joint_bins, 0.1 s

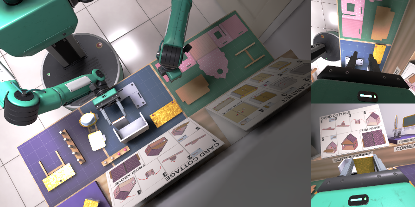R joints 108 -12 -133 108 -160 107 -40, 593 82 170, 100 -2 8, -2 -100 -1, 60. L joints 88 63 -74 106 -87 104 -48, 551 366 198, 0 0 -100, 100 -3 0, 36. Torso joints 564. Base. Camera 821 137 1288, -17 10 -98, 53 85 0

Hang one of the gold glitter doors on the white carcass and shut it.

127 129 125 127 126 125 129 117 128 128 128 128 128 128 128 83 128 128 128 128
